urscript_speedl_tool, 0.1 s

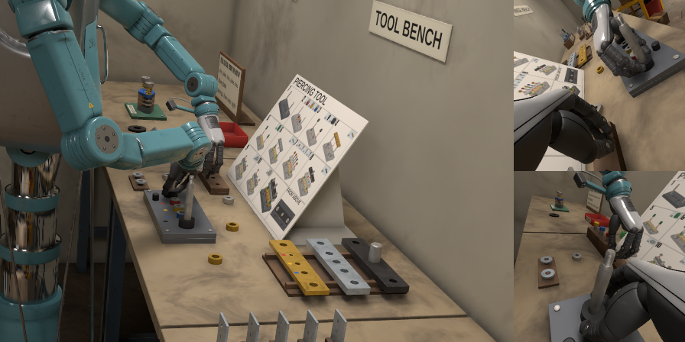R -126 654 1820, -42 88 22, 48 0 88, 34, tips 16 20 124, 24 69 125, 6 69 125. L -51 642 1970, 0 100 0, -53 0 85, 7, tips 15 -35 124, 24 -55 125, 6 -58 125. Base. Camera 1520, 4 31 95, 99 -12 0

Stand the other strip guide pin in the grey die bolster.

speedl(in_tool([0.058, 0.000, -0.105, 0.00, 0.00, 0.00]), a=5) # right
rq_move(141) # right
set_thumb([0.000, -0.010, 0.000]) # right
set_index([0.000, 0.019, 0.000]) # right
set_middle([0.000, 0.020, 0.001]) # right
speedl(in_tool([0.193, 0.119, -0.037, 0.00, 0.00, 0.00]), a=5) # left
rq_move(255) # left
set_thumb([0.000, -0.011, -0.005]) # left
set_index([-0.003, 0.010, -0.008]) # left
set_middle([0.001, 0.013, -0.004]) # left
set_base([0.000, 0.000, 0.00])
